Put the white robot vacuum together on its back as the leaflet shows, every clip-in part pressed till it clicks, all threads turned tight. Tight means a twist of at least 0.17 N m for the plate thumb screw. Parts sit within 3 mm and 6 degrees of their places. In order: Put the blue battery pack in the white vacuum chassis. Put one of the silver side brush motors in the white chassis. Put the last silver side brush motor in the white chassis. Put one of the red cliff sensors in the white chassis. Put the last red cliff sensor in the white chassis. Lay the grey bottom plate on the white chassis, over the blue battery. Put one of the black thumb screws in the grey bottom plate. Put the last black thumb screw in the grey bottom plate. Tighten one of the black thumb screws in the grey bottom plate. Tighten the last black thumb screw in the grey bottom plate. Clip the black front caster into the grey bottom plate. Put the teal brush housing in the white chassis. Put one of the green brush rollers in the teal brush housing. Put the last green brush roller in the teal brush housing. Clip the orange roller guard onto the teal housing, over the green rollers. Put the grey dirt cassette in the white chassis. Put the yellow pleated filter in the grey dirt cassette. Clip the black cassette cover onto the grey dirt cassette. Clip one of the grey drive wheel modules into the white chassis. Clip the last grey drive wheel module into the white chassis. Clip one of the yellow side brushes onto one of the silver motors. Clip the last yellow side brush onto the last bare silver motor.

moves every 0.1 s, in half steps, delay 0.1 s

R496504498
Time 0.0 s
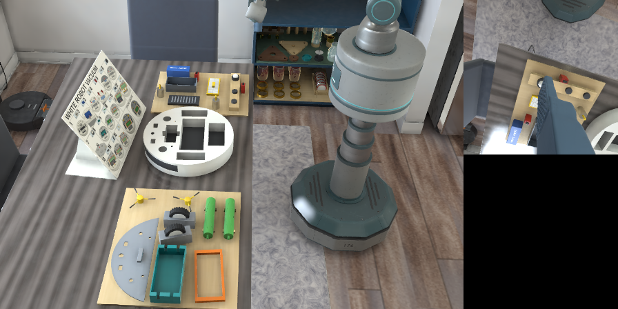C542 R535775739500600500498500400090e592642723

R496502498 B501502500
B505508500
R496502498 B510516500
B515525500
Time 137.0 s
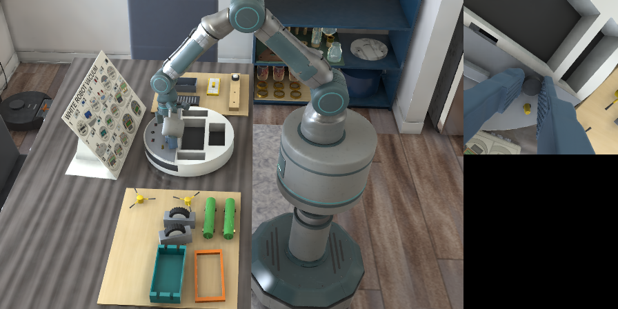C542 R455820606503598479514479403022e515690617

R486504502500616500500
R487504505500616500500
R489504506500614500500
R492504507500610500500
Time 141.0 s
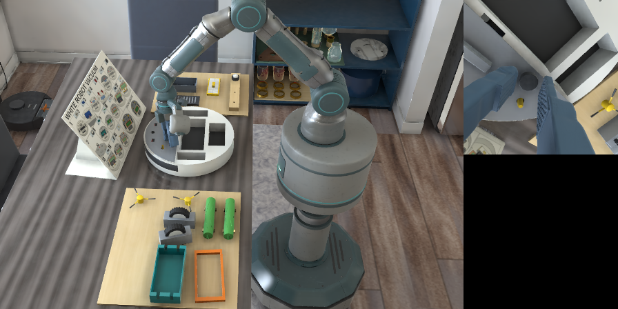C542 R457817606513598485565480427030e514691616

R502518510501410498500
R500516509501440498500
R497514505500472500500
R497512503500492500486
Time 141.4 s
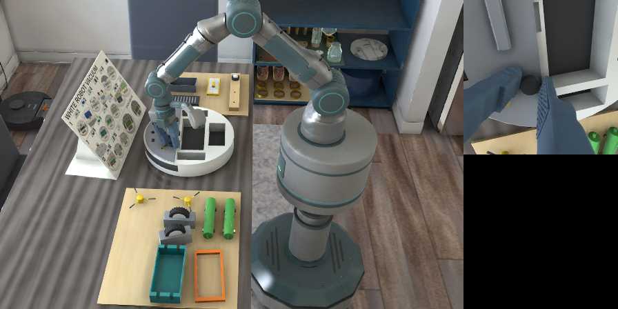C542 R458819608519598492591480463026e511694614

hold
R498510499501502498500
hold
hold
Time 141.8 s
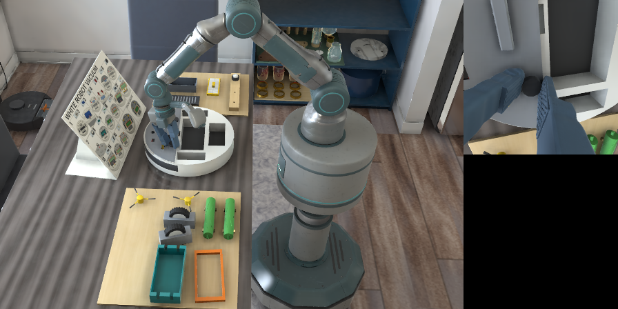C542 R458820608519598492591480464022e511694614

hold
R497506497500528500500
R494504493500558500500
R492504490501588498500
R489504490501604498500
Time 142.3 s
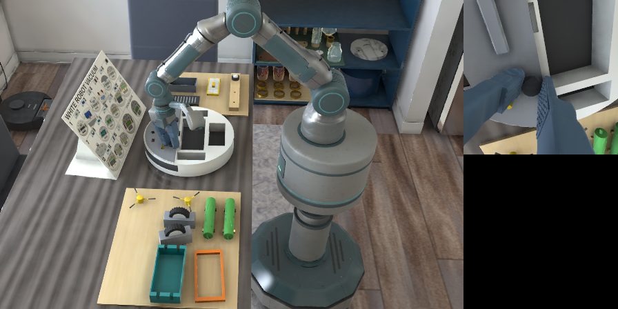C542 R457820607517598489583480448022e511694615

R488504492500614500500
R485504493500616500500
R486504496500616500500
R486504498498616499500
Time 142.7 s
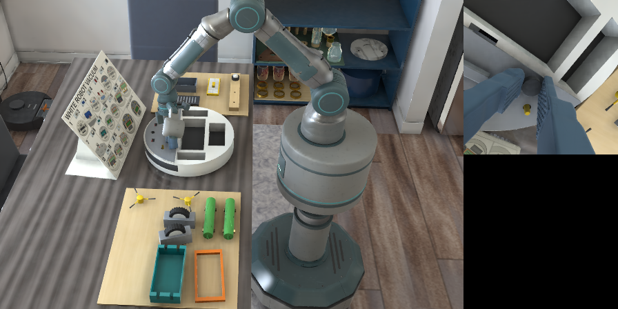C542 R455820606503598480515480403022e515690617

R487504500498616499500
R488504503498616499500
R489504506498614499500
R490504507498608499500
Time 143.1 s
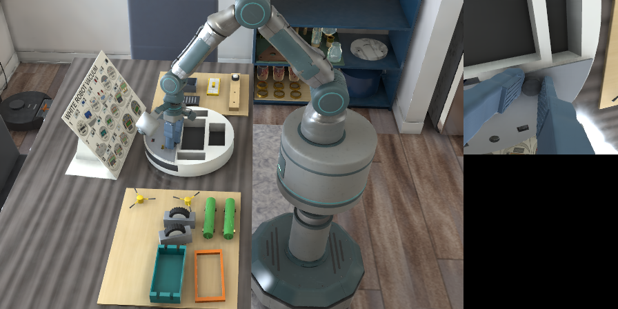C542 R453820606489598483448479417022e518687616

R492504507498600499500
R495504506498594499500
R497504507500592500500
R498504508500590500500
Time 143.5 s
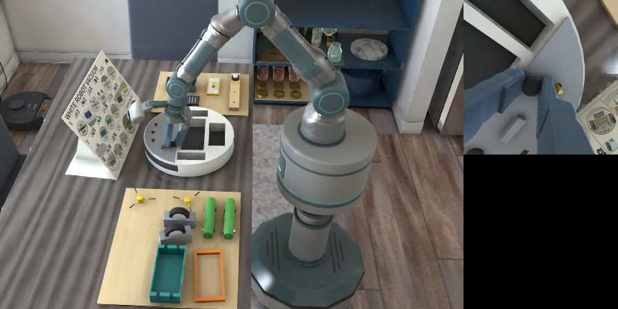C542 R451820608480598495404480478022e520685613

R500504509500590500500
R501504507500592500500
R503504508500596500500
R503504508500596500500
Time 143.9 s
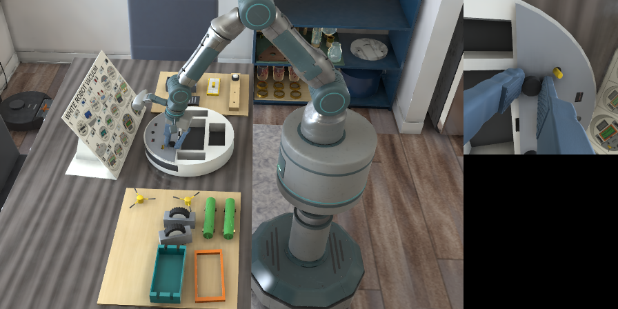C542 R452820610481598508411480540022e520686609

R504504506500586500500
R503504503500564500510
R502504501501534498508
hold
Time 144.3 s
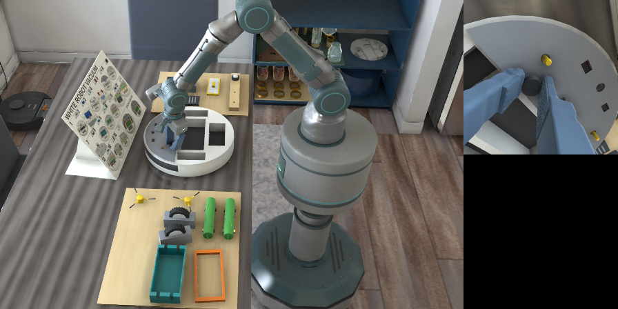C542 R453820612488598516443480580023e518687608

R499506497500502500500
R498508499
R495506502
R495502502501490498500
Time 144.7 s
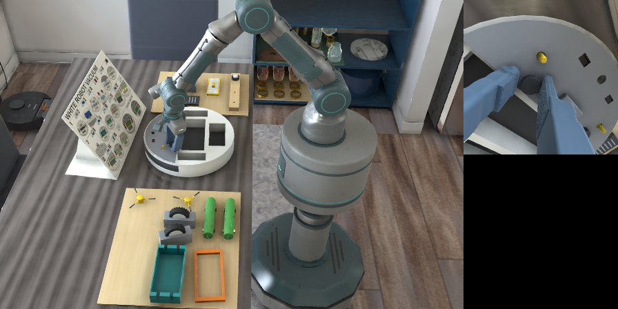C542 R453819612488598516446480581029e518687608

R491498500500464500500
R491492496500436500500
R490486493500414500500
R491486491500404500500
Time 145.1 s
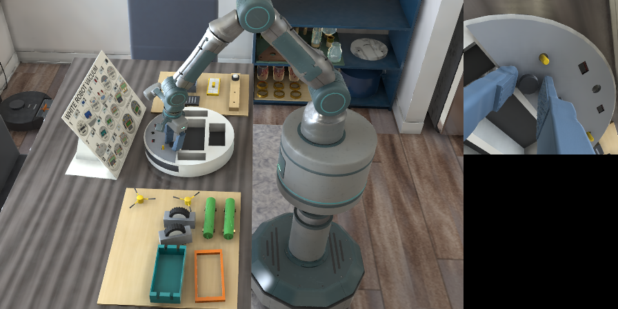C542 R452818611485598513429481567030e520686609

R492494490499404502500
R494498489499406502500
R497502488499406502500
R499504488498406499500
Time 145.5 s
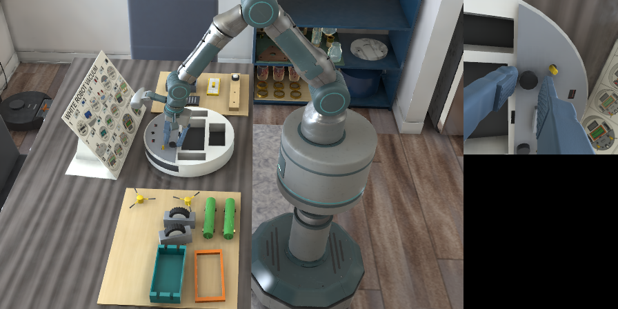C542 R451816609480598500402480501030e522683612

R499504488498406499500
R501502489498402499500
R505502489497398501500
R508502488497392501500
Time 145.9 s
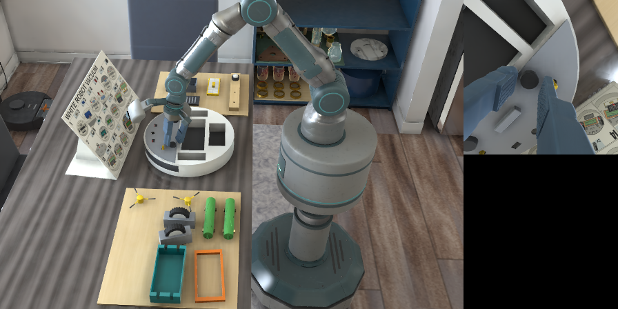C542 R452816607484598488423480440030e521684615

R510502492498386499500
R510502493498384499500
R512504497498384499500
R513506501498384499500
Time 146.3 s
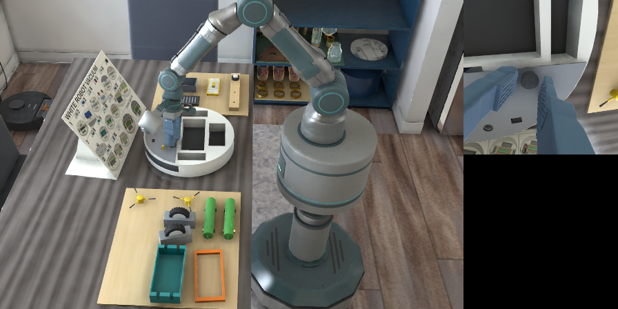C542 R454816605495598480478480405030e518686617

R511508505500384500500
R510512507500384500500
R509516509501386498496
R507518510501398498500
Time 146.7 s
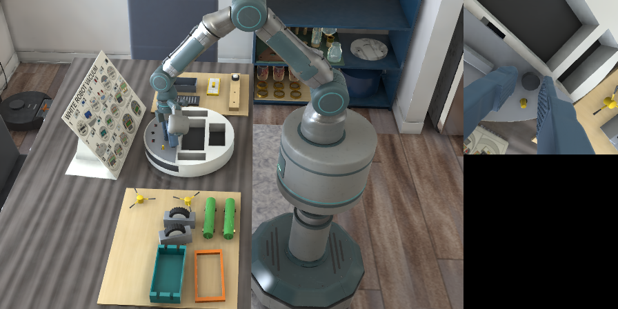C542 R457817606510598483554480419030e514690616

R502518510501418498500
R499516506500450500500
R497512503500480500485
R495512502
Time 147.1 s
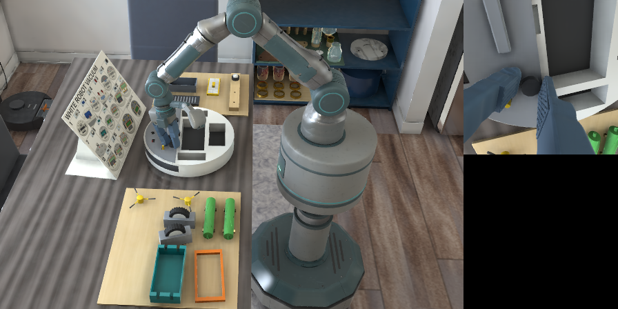C542 R458820607519598492591480463024e511694614

hold
hold
R496510500502500501500
hold
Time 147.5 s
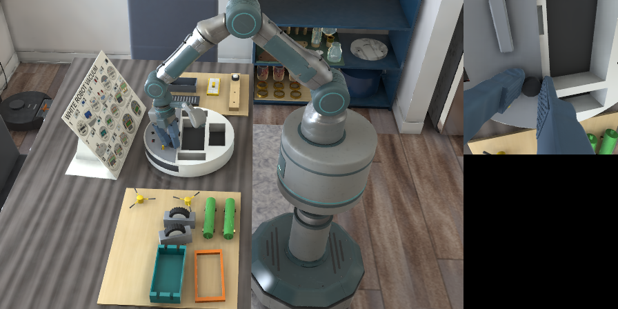C542 R458820608519598492591479464022e511694614

hold
R495508496500528500500
R496504494500558500500
R493504490500588500500
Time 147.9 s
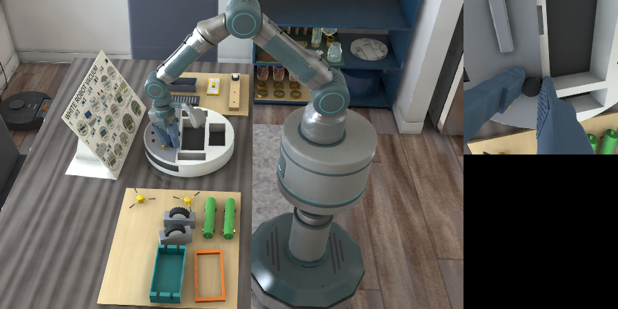C542 R458820607519598490586479454022e511694615

R492504490500606500500
R489504490500616500500
R488504492500618500500
R486504496500618500500
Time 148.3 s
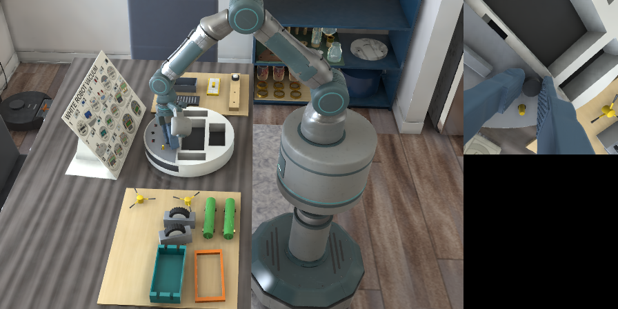C542 R456820606507598480534479408022e514690617

R486504498500616500500
R487504500500616500500
R488504503500616500500
R489504504501612498500
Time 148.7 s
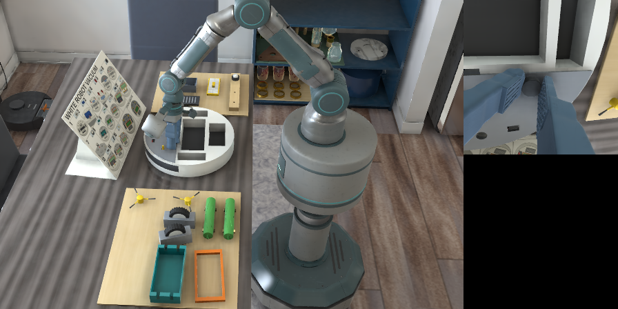C542 R454820605492598480466479408022e517687617

R490504507501606498500
R493504506500598500500
R495504506500592500500
R497504507500588500500
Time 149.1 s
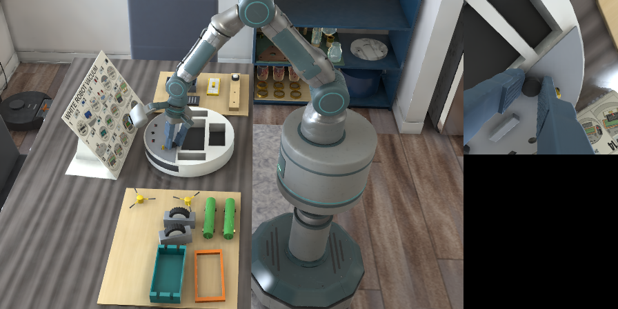C542 R452820607480598492410479463022e520685613

R498504508500586500500
R498504508500586500500
R500504509498590499500
R503504508498596499500
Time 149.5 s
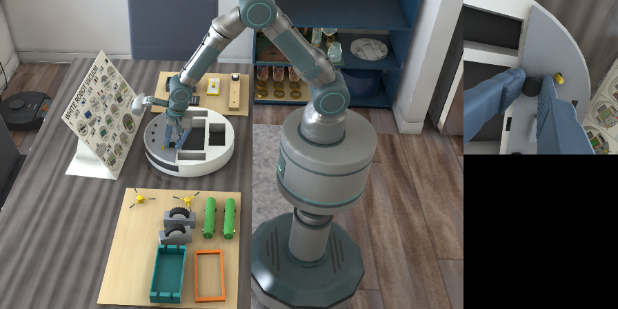C542 R452820609479598504405479521022e521685610

R503504508501598498500
R504504506501588498500
R504504506501574498510
R501504503500544500509
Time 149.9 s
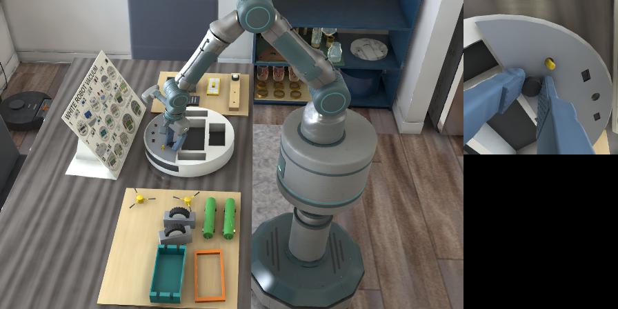C542 R452820610485598515431479569022e519686608

R500504500
hold
R499508497501500498500
R499508502
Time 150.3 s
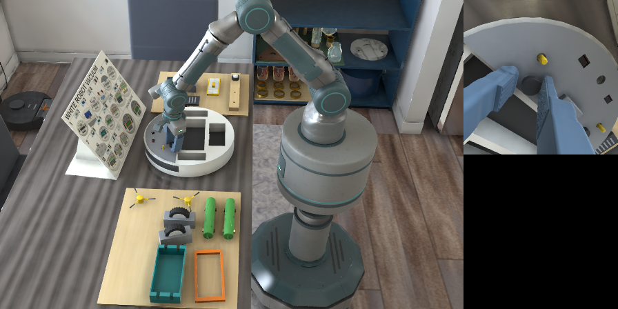C542 R453819611488598517446479581030e519687607

R498504504498496499500
R495500502498474499500
R494494499500446500500
R490488493500420500500
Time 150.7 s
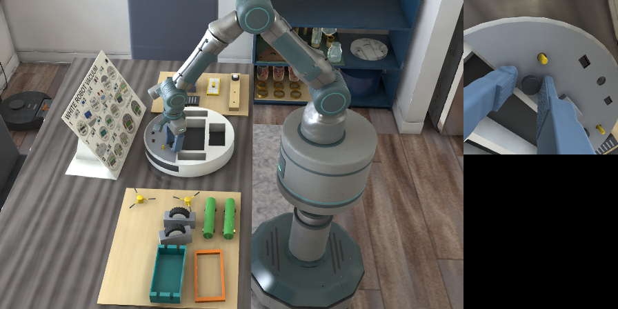C542 R453819611488598515441480578031e519686608

R492486490500406500500
R492492490500402500500
R492498490499404502500
R494502489498406499500
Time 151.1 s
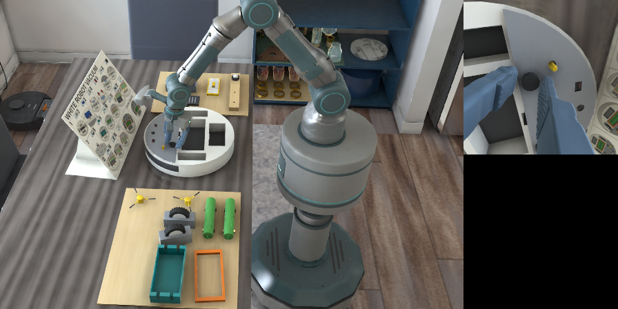C542 R452816609480598505405480523031e522683611

R499502488498406499500
R499502488498406499500
R503504488497404501500
R505504489497398501500
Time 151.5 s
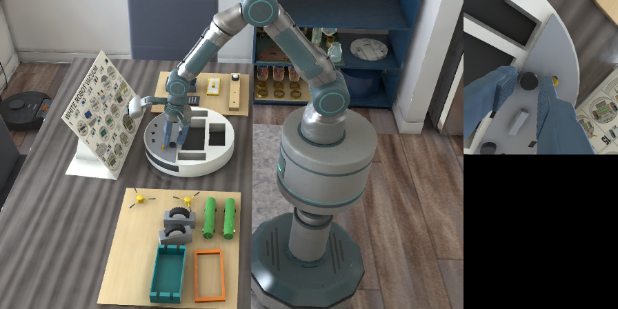C542 R452816607482598492411480460031e522684614

R507502490497392501500
R507502490498388499500
R510502493498386499500
R511504496500384500500
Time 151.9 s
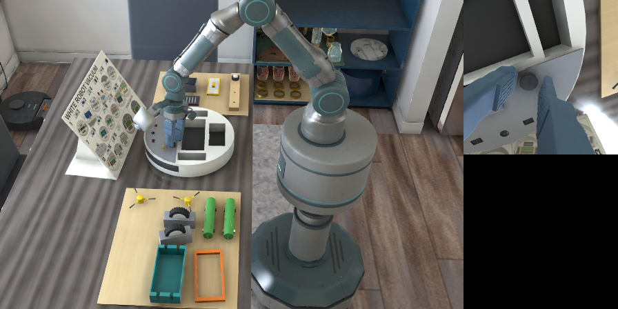C542 R454816605492598481462480410031e519686616

R512504499500382500500
R513506501498382499500
R511510505499384497500
R511516510501384498500
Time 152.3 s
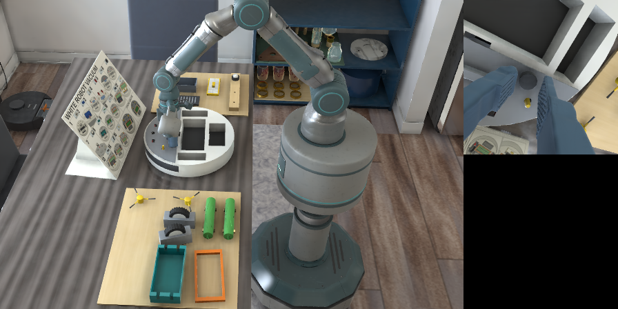C542 R456816605506598481531480407031e516689616

R507518510501394498496
R502518510500412500500
R498516508500440500500
R497514505501470498500
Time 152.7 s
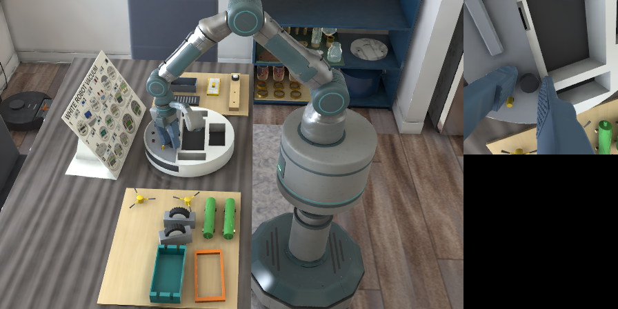C542 R458819607518598491588480457027e512693614

R496512500501492498486
hold
hold
hold
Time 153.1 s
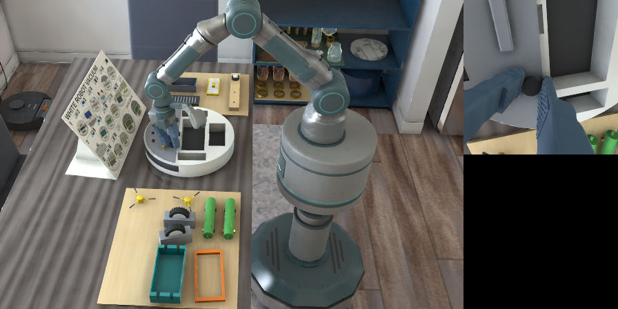C542 R458820607519598493591480464022e511694613

hold
hold
R497506497500528500500
R494504493500558500500
R493504490500588500500
